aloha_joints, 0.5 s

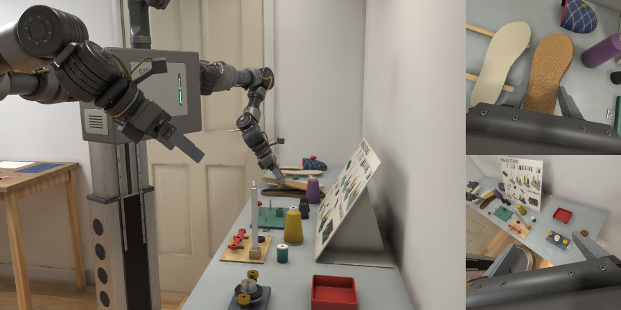R joints 88 64 -73 96 -65 30 -116, 556 -324 345, 22 71 -67, 94 -34 -5, 110. L joints 52 94 -134 136 38 -54 -92, 232 527 64, 45 30 -84, 53 -85 -2, 58. Torso joints 813. Base. Camera 1089 -825 464, -62 76 -18, 78 63 -3
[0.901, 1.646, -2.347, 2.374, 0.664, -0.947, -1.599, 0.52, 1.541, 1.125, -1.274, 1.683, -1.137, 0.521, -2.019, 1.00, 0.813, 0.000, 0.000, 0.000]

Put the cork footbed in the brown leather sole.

[0.843, 1.553, -2.385, 2.332, 0.854, -0.940, -1.671, 0.47, 1.540, 1.125, -1.274, 1.682, -1.136, 0.521, -2.019, 1.00, 0.813, 0.000, 0.000, 0.000]
